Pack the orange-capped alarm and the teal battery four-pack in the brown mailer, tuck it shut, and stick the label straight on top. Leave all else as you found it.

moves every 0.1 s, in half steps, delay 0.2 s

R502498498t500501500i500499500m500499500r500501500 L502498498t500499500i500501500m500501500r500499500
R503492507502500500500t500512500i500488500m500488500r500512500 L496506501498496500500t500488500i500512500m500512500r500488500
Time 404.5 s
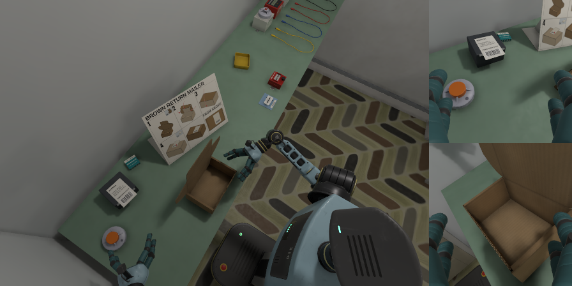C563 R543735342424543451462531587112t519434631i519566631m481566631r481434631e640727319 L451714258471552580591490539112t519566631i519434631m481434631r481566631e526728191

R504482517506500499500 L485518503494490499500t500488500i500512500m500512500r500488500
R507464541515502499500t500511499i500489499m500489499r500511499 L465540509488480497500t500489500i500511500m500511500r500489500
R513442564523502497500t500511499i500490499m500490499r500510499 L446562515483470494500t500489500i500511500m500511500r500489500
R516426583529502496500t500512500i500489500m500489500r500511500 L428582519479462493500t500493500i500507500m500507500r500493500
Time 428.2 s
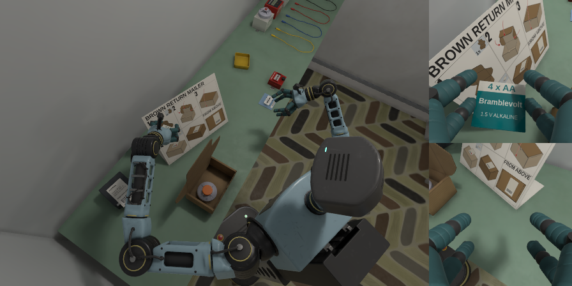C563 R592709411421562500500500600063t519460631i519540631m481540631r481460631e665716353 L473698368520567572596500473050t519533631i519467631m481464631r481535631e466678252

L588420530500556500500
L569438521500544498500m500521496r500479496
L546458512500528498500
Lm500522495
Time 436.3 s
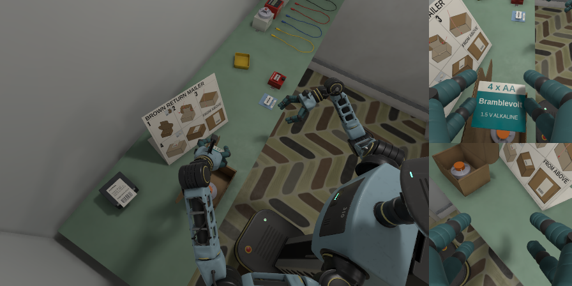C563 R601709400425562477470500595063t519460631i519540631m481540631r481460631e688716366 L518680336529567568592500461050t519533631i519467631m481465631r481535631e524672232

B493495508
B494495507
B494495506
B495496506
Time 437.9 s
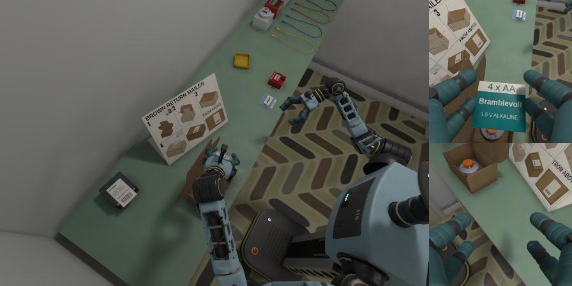C563 R603709398426561472464500593063t519460631i519540631m481540631r481460631e692716370 L524680329525567570594500467050t519533631i519467631m481465631r481535631e538672225

hold
hold
hold
R501502496 L501502496
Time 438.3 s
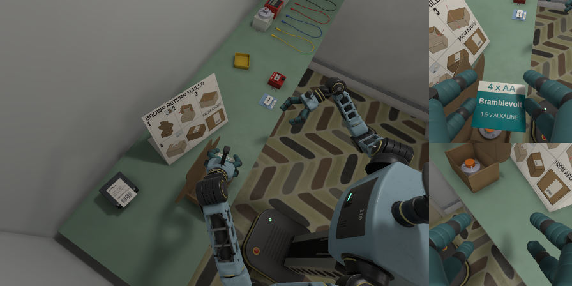C563 R603709398427561471463500593063t519460631i519540631m481540631r481460631e693716371 L525680328524567570595500468050t519533631i519467631m481465631r481535631e541672224

R503510497e500512502 L503510497e500512502
R502524498e498526502 L503524497e500526502
R502538498e497540503 L502538498e499542504
R500552498e498550500 L500552498e500552502
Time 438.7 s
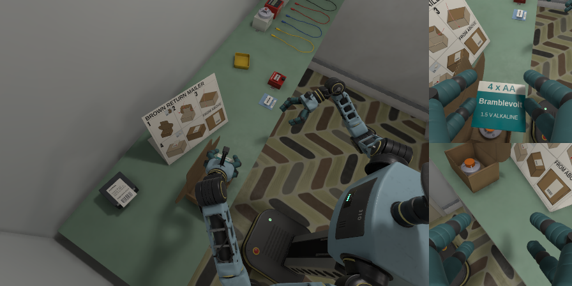C563 R603710398427562471463500593063t519460631i519540631m481540631r481460631e693716371 L525681327524567570595500468050t519533631i519467631m481465631r481535631e541673224

R500564498e501556496 L502564498e500558500
R500562498e501556496 L503562497e500558500
R502558498e500554498 L503558497e500556500
R503552497e500552500 L503552497e500554502
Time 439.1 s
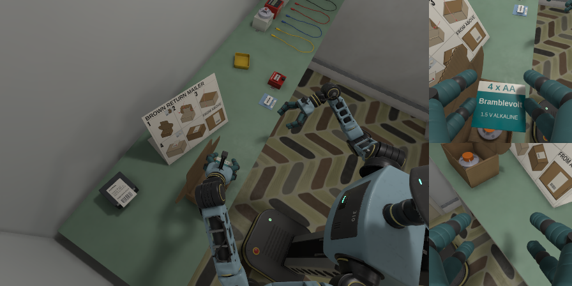C563 R603719398427562471463500593063t519460631i519540631m481540631r481460631e693724371 L525690328524567570595500468050t519533631i519467631m481465631r481535631e541680224

R503550497e500552502 L502550498e499552504
R500552498e500552502 L500552498e499554504
R500550498e499552504 L500550498e499552504
R500552498e497554503 L501552496e500554502
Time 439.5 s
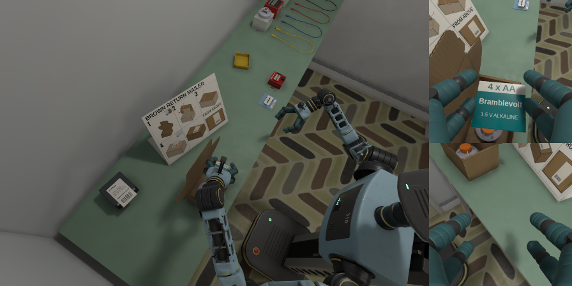C563 R603728398427561471463500593063t519460631i519540631m481540631r481460631e693732370 L525699328524567570595500468050t519533631i519467631m481465631r481535631e541689223

R502552498e498556502 L503552497e500554502
R502554498e498556502 L503554497e500556502
R502554498e500554502 L502554498e500556502
R500552498e500554502 L500552498e499554504
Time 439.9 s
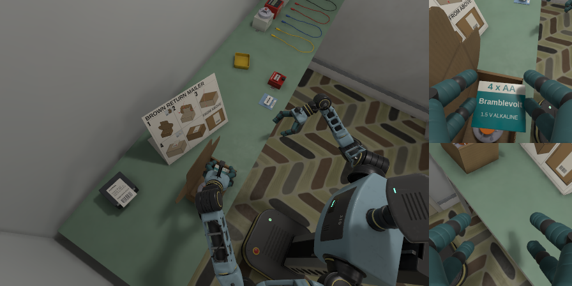C563 R603737398427561471463500593063t519460631i519540631m481540631r481460631e693741370 L525708327524567570595500468050t519533631i519467631m481465631r481535631e541698223

R500552498e500554502 L500552498e500554502
R500552498e498554502 L500552498e500554502
R503552497e500554502 L503552497e500554502
R503552497e500554502 L503552497e500556502
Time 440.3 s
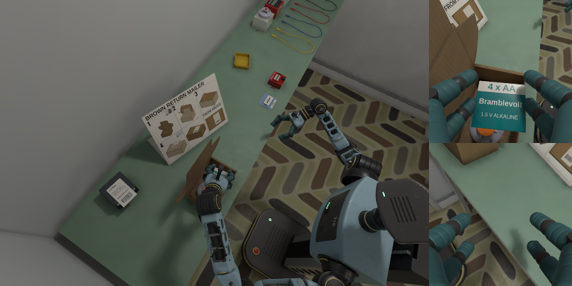C563 R603746398427561471463500593063t519460631i519540631m481540631r481460631e693750370 L525717328524567570595500468050t519533631i519467631m481465631r481535631e541707223

R502548498e499554504 L503548497e499554504
R500540498e496550507 L500540498e499548506
R500528498e496536507 L500526498e499534506
hold
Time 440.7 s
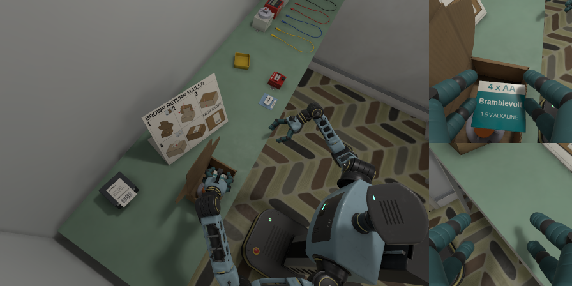C563 R603754398427561471463500593063t519460631i519540631m481540631r481460631e693759370 L525725327524567570595500468050t519533631i519467631m481465631r481535631e541716223

R502504498
hold
hold
hold
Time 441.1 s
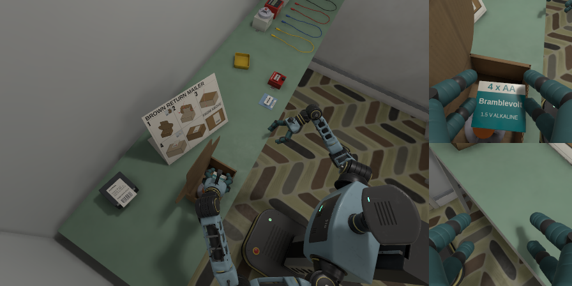C563 R603757398427561471463500593063t519460631i519540631m481540631r481460631e693764371 L525728327524567570595500468050t519533631i519467631m481465631r481535631e541720224

L501510506500502500500
L500522518500504500500
L498544536500508500500
L497564551500510500500
L500580557500512500500
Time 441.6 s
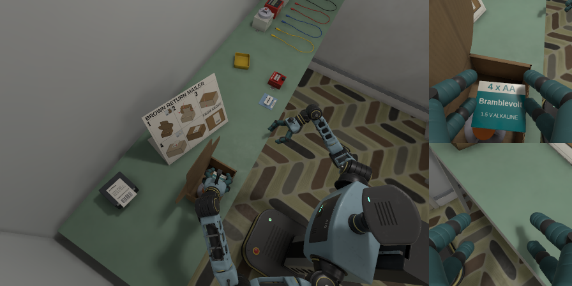C563 R603757398427562471463500593063t519460631i519540631m481540631r481460631e693764371 L525729329525567570594500467050t519533631i519467631m481465631r481535631e541721225

L502590558500512502500
L504596548
L506598536502506502500
L507596522e511536517
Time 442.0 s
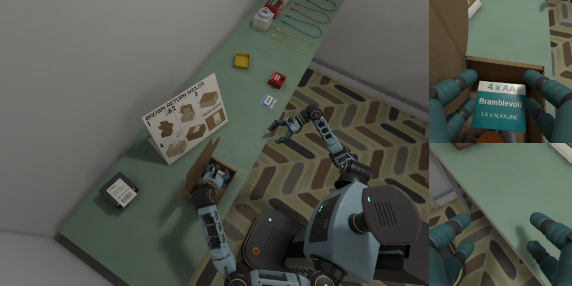C563 R603757398427562471463500593063t519460631i519540631m481540631r481460631e693764371 L525741337530567568592499461050t519533631i519467631m481465631r481535631e541725234

L506590511
L503576505
L502560500
L502542498
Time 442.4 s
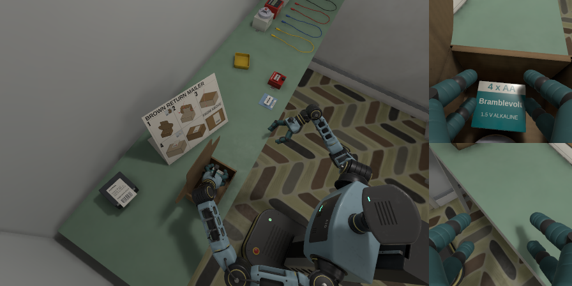C563 R603757398427562471463500593063t519460631i519540631m481540631r481460631e693764371 L526755343531567568591500458050t519533631i519467631m481465631r481535631e543731238

L503526497t500507500i500494500m500536489r500464489
L502512498t500510500i500490500m500532491r500468491
L500504498m500530492r500469492
Lm500529492r500471492
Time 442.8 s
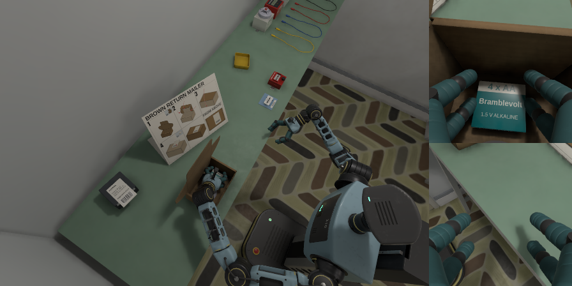C563 R603757398427561471463500593063t519460631i519540631m481540631r481460631e693764371 L526765343531567568591500458052t519534631i519466631m481465631r481535631e544735238

Li500498500m500528493r500472493
Lm500526494r500473493
Lm500525494r500474494
Lm500524495r500476494
Lm500522495r500477495
Lm500521496r500478495
Lm500519496r500479496
Lm500518496r500481496
Lm500517497r500482496
Lm500515497r500483497
Lm500514498r500485497
Lm500513498r500486498
Lm500511498r500487498
Lm500510499r500488498
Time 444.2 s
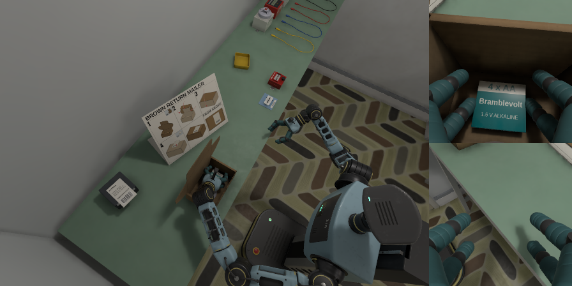C563 R603757398427561471463500593063t519460631i519540631m481540631r481460631e693764371 L526766343531567568591500459069t519542631i519458631m481464631r481536631e544735238

Lm500509499r500490498
Lm500507499r500491499
Lm500506499r500492499
Lm500505499r500493499
Lm500504500r500495500
Lm500503500r500496500
Lm500502500r500497500
Lm500501500r500498500
Lm500499500r500499500
Lm500499500r500501500
Lm500498500r500502500
Lm500497500r500502500
Lm500496500r500503500
Lr500504500
hold
Lr500503500
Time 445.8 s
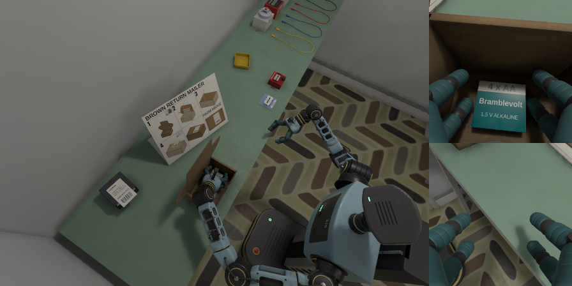C563 R603757398427561471463500593063t519460631i519540631m481540631r481460631e693764371 L526766343531567568591500459069t519542631i519458631m481459631r481539631e544735238

Lm500499500
R495494495502498500500t500512500i500488500m500488500r500512500 L501492496
R484488490504496499500 L501482496
R461474481508492500500t500512500i500488500m500488500r500512500 L500462492
R437460470513488499500t500501500i500496500m500496500r500504500 L497438485
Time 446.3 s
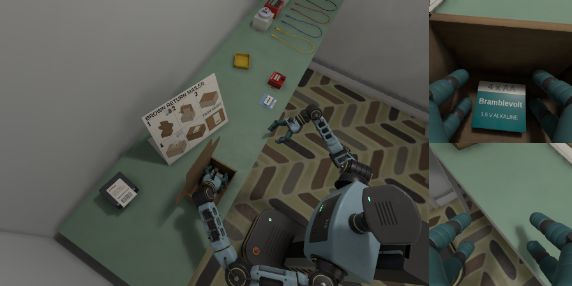C563 R603757398427561471463500593059t519463631i519538631m481538631r481462631e693764371 L526766343531567568591500459069t519542631i519458631m481458631r481542631e544735238

R416446461515484497500t500508498i500487497m500487497r500513497 L490416469
R401436456519480498500t500505500i500495500m500495500r500505500e426448574 L484402449
R396432453521478498500i500496500m500496500r500504500e408444572 L475396427t500488500i500512500m500512500r500488500
R392430452521478498500t500505499i500491498m500491498r500509498e391444560 L468396411497500503500e487452446
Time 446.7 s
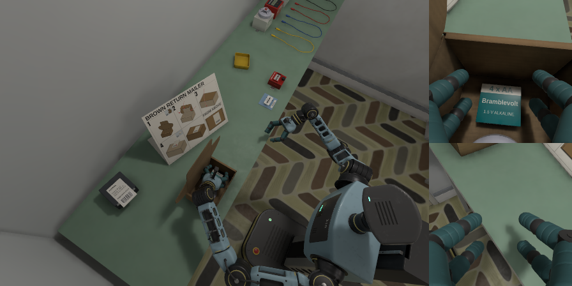C563 R594752394429564470457495590036t519473631i519526631m481526631r481474631e688759378 L525758342530567568591500459069t519543631i519458631m481458631r481543631e543732237

R390428449521478498500t500515495i500476491m500476491r500524491e377446547 L456402400494498509500t500488500i500512500m500512500r500488500e490448444
R390426449521478498500t500499501i500501501m500501501r500499501e366446532 L444412393491498514500t500488500i500512500m500512500r500488500e493446447
R390426449522478501500e359446516 L430424388487496520500t500497499i500504499m500504499r500496499
R388428449522478501500i500513504m500513504r500487504 L423432387484496525500t500492498i500512497m500512497r500488497
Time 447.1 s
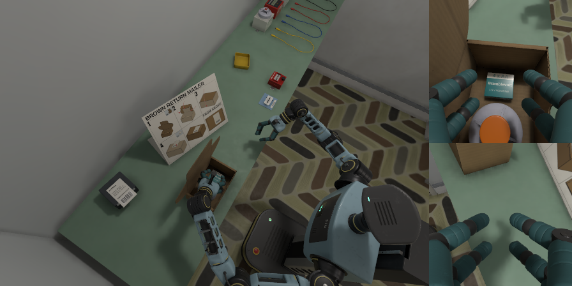C563 R577741387435569469446487583014t519483629i519513628m481513628r481487628e672750389 L520741329528568567591502460047t519531631i519468631m481468631r481532631e541725228

R388428451520478500500 L417436385483494529500t500498500i500502500m500502500r500498500
R389432453521480498500 L417438385481494531500t500493499i500509498m500509498r500491498
R391440464518482500500 L415442395481494529500t500500501i500500501m500500501r500500501
R394452481514486501500 L413450409484496527500t500496499i500507499m500507499r500493499
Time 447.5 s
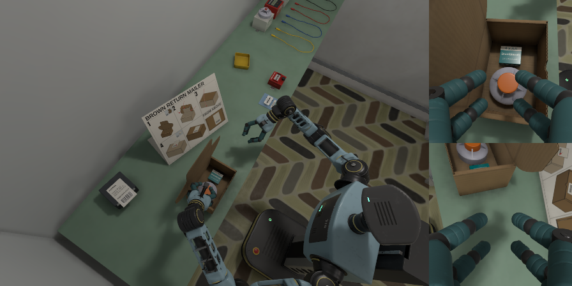C563 R559730379440574469436478573026t519478631i519521631m481521631r481479631e649741391 L508730311517576563592511461029t519522630i519478630m481478630r481522630e541717220

R400468500510490502500 L413462440487496522500t500502501i500498502m500498502r500502502
R406482518506496501500 L413476477490498516500i500498501r500502501
R419492525 L421488505t500502501m500496501
R438496523 L438498519
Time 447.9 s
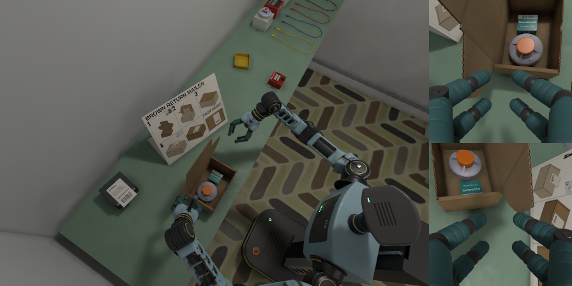C563 R541722375444577470429474565027t519478631i519522631m481522631r481478631e631729386 L493721296504582557590521463022t519520630i519482630m481482630r481519630e541710218

R462498516 L461500518497498503500
R482496506 L481502510
L495500505
hold
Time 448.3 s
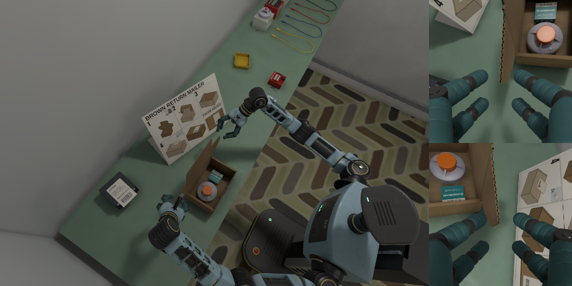C563 R529722379444577470428473564028t519478631i519522631m481522631r481478631e623721382 L481720297501584555590523462027t519522631i519479631m481478631r481522631e541704230

hold
hold
R502500500
hold
L506498499
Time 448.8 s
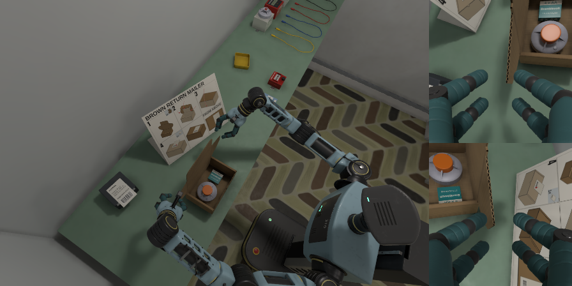C563 R528721379444577471429472564028t519478631i519522631m481522631r481478631e622720381 L480720298500584554590524463027t519522631i519479631m481478631r481522631e541704232

L508498500
hold
hold
hold
R500506492 L508506502
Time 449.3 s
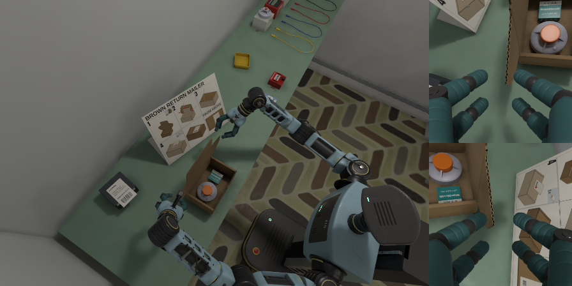C563 R528721380443577471429472564028t519478631i519522631m481522631r481478631e622720381 L480720298500584554590524463027t519522631i519479631m481478631r481522631e541704231

R497516485 L511512506
R490532473 L517526516
R485542464t500505500i500495500m500495500r500505500e491534484 L521534525t500495500i500505500m500505500r500495500
R482548459e489532483 L524542530
R482546461t500502500i500499500m500499500r500501500e490532481 L522540531t500499500i500501500m500501500r500499500
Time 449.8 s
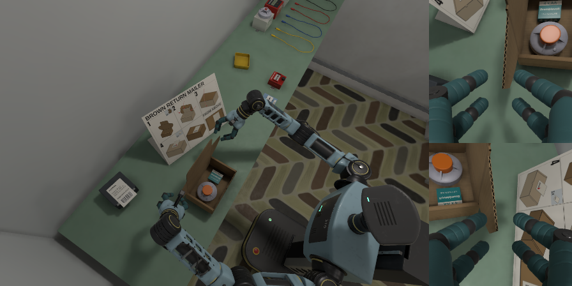C563 R527724377443577471429472564027t519478631i519521631m481522631r481478631e622722381 L482723299500584554590524463027t519522631i519479631m481478631r481522631e541706230

R486536470t500506498i500492498m500492498r500508498e493522486 L519534525t500494498i500508498m500508498r500492498
R493526478t500506500i500496500m500496500r500504500e494514490 L515522518t500495500i500504500m500505500r500496500
R497512487t500505500i500496500m500496500r500504500 L510512510i500504500r500496500
Rt500504501i500497501m500497501r500503501 Lt500497501i500503501m500503501r500497501
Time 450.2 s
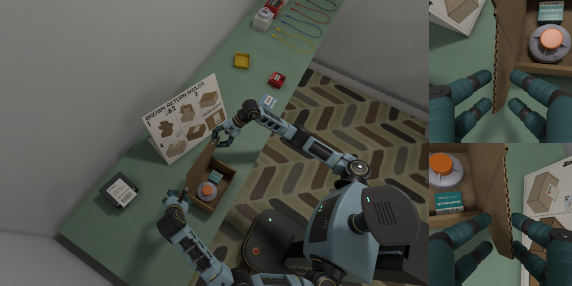C563 R524732371444577471429472565015t519484631i519515630m481516630r481484630e621727378 L485729304500584554590524463015t519516630i519485630m481484630r481516630e540710229

Rt500505500i500496501m500496501r500504501 Lt500495500i500504500m500504500r500496500
Rt500505500i500496500m500496500r500504500 Lt500495500i500504500m500505500r500496500
Rt500506500i500495500m500495500r500505500 Lt500495500i500504500m500505500r500495500
Rt500500499i500495500m500495500r500505500 Lt500495500i500504500m500505500
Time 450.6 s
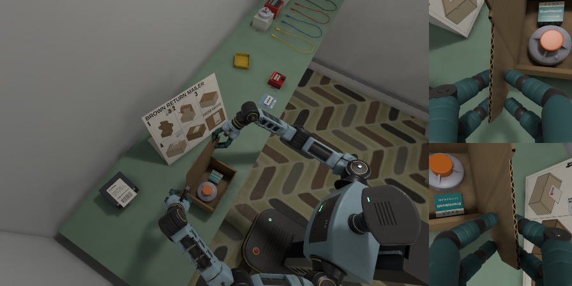C563 R523733370443577471429472564005t519490631i519511631m481511631r481489631e621728378 L485730305500584554590524463006t519510631i519489631m481488631r481512631e540711229

Rt500499499i500499500m500499500r500505500 Lt500499500i500499500m500505500r500496500
Rt500507497i500492496m500492496r500507497 Lt500495497i500507497m500507497r500494497
Rt500519491i500476486m500476486r500523486 Lt500484491i500523487m500523486r500478487
Rt500526485i500464474m500464474r500535474 Lt500475484i500535475m500535474r500466475
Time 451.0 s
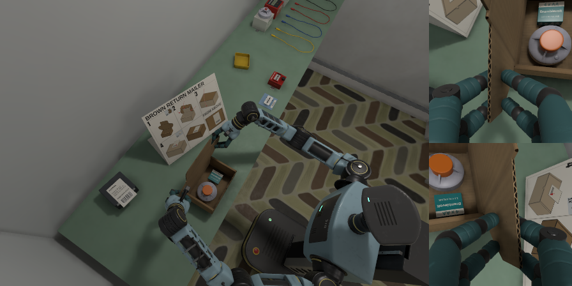C563 R523733370443577471429472564002t519491631i519510632m481509632r481492632e621728378 L485730305500584554590524463002t519508632i519490631m481491632r481508631e540711229

Rt500527483i500461469m500462470r500537470 Lt500473482i500538471m500538469r500463471
Rt500525483 L505498497500498500500t500475483m500537470r500464472
R507498497498506498500 L507498495498492498500
R511498496495514495500r500535472 L511498494497484493500
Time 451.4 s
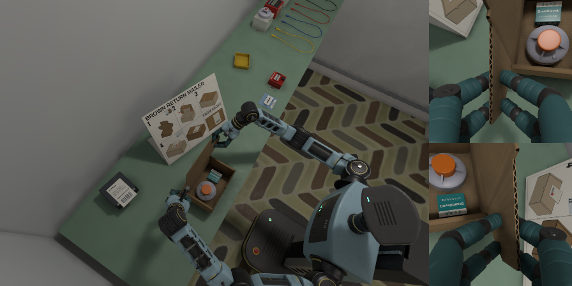C563 R523733370444577471429472564000t519496630i519508631m481507631r481495630e621728378 L485731305500584554590524463000t519505630i519492630m481493631r481506630e540711229

R517498489490528490500 L520498492497470487500e500496480
R522498484485538484500 L528498492496458483500
R526498477481548484500 L535498489495448478500
R526498473479552483500 L539498492497442475500
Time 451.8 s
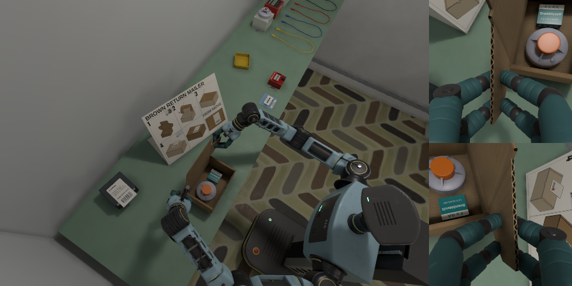C563 R524733369444578473434477571000t519496630i519508631m481507631r481495630e621729378 L487731305498585553594519472000t519505630i519493630m481493631r481506630e540711227

R525500469474554486500 L540498494502440474500
R521502468472554488500 L541500499506438473500
R518502465469554493500 L542500503508440473500
R514502464468554497500e503532488 L542502505512440472500i500535473
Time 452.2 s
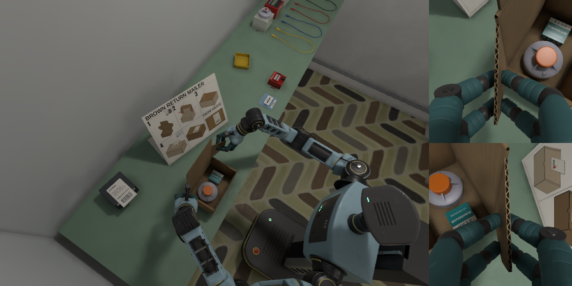C563 R528733365444581480456492589000t519495630i519507631m481507630r481495630e622731379 L492731303493586550600507503000t519506630i519493630m481493630r481506630e541712221

R512504464467552501500e505540485 L541502509516440475500
R509504461466552505500 L538504512522440476500
R507506461467550511500t500527482i500464471m500464472 L538506514525442479500
R505508460469550518500 L537508516531444482500
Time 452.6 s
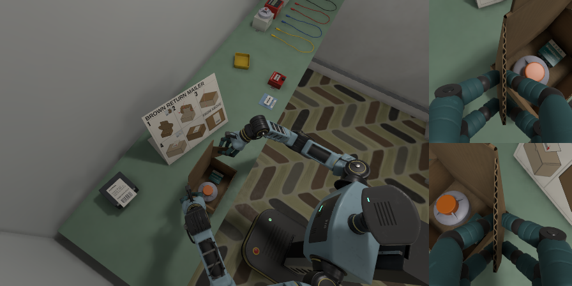C563 R530733360440579484485509599000t519494630i519506630m481506630r481494630e623736377 L498731304487585552593492537000t519506630i519494629m481494630r481506630e542713215

R505512460474548525500i500465473m500465474r500536471 L538510514533446491500
R504516462481546531500 L538514514535448499500i500533475m500535473r500463470
R510524465493538539500 L539522509536458514500
R513530468507528544500 L539530500537470527500
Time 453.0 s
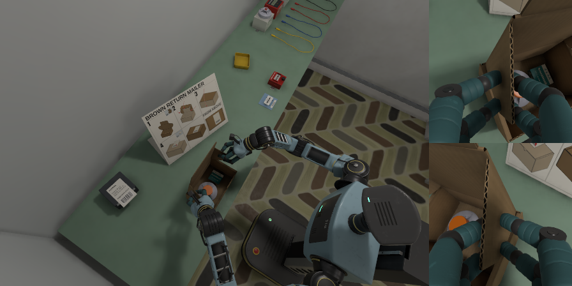C563 R531735354429570491512524596000t519493631i519506629m481505629r481493631e626744375 L504732307476577559575477562000t519507631i519495629m481495629r481507631e543716209

R520536476516512547500t500529480i500466474m500467475r500537469e571572493 L535536491533488538500
R522538484523498544500e582564502 L530538486528502541500
R520532492523488536500i500467475m500467476 L521532486519512537500i500532477m500534474r500462469
R515524497519484525500 L515524489512514527500t500479488i500525484m500527482r500469479
